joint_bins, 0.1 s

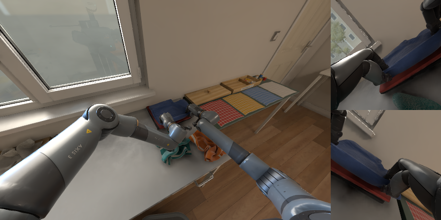R joints 21 39 -31 86 27 -20 19, 709 -220 819, 48 18 -86, 81 29 51, 4, tips 14 28 123, 24 48 124, 6 50 126, -13 49 122. L joints 86 11 -118 78 28 -84 136, 641 -52 821, 49 18 -85, -80 -29 -53, 3, tips 18 -31 124, 24 -52 125, 6 -50 126, -13 -48 121. Torso joints 622. Base. Head -5 42. Camera 131 -7 1383, 74 -6 -67, -9 -100 0

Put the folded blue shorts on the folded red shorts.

128 124 130 125 124 130 128 0 128 128 128 128 128 128 128 128 128 128 128 128 127 127 126 125 125 127 130 0 128 128 128 128 128 128 128 128 128 128 128 128 128 128 128 128 128 128
